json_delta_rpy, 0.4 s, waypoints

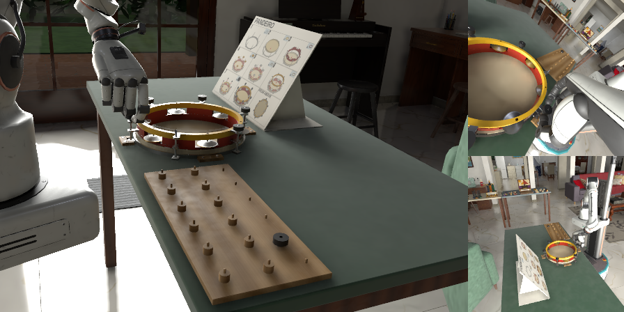R 462 314 54, -1 1 -100, -8 -100 -1, 15, tips 25 41 154, 26 91 155, 9 63 90, -14 60 80, -31 58 73. Base. Camera -70 -664 426, 62 69 -38, 76 -65 6

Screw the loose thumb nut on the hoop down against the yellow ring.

{"arm": {"position": {"x": 1.6, "y": -2.5, "z": 1.8}, "rotation": {"roll": -0.8, "pitch": -0.4, "yaw": 50.3}, "thumb": {"thumb_x": -1.0, "thumb_y": 0.1, "thumb_z": 0.0}, "index": {"index_x": -1.0, "index_y": 0.3, "index_z": 0.7}, "middle": {"middle_x": 0.0, "middle_y": -1.2, "middle_z": 14.0}, "ring": {"ring_x": 0.0, "ring_y": -2.9, "ring_z": 8.1}, "little": {"little_x": 1.2, "little_y": -2.7, "little_z": 7.7}}}
